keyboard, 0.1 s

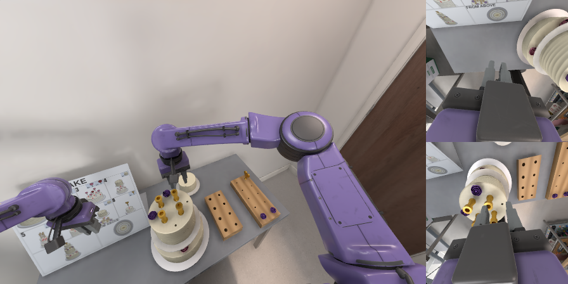R -131 456 322, 0 100 0, 89 0 45, 39. L -406 531 187, 0 100 0, 98 0 21, 14. Base. Camera 829, 0 63 77, 100 0 0

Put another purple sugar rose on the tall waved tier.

R> d20 f11
